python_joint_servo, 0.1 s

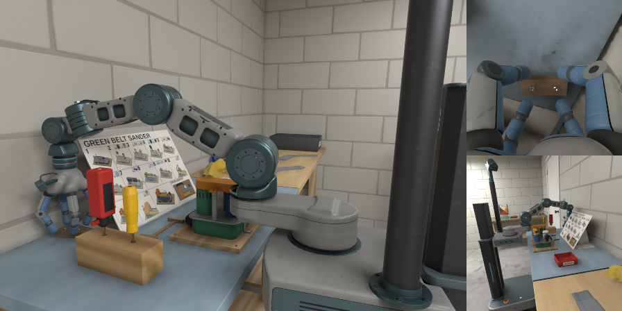R joints 5 -10 54 57 0 69 38, 736 33 38, -1 0 -100, 84 -54 -1, 63, tips 0 -41 158, 41 0 158, 0 41 157, -41 0 158. Torso joints 572. Base. Camera 64 668 370, 29 -94 -17, -95 -30 1
arm.servo_j([0.079, -0.167, 0.943, 0.993, -0.006, 1.211, 0.667])
arm.gripper.move(0.063)
arm.move_thumb(0.000, -0.041, 0.158)
arm.move_index(0.041, 0.000, 0.158)
arm.move_middle(0.000, 0.041, 0.157)
arm.move_ring(-0.041, 0.000, 0.158)
torso.move(0.572)
base.move(0.000, 0.000, 0.000)

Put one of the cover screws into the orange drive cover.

arm.servo_j([0.084, -0.168, 0.961, 1.013, -0.004, 1.170, 0.661])
arm.move_middle(0.000, 0.041, 0.158)
arm.move_ring(-0.042, 0.000, 0.158)
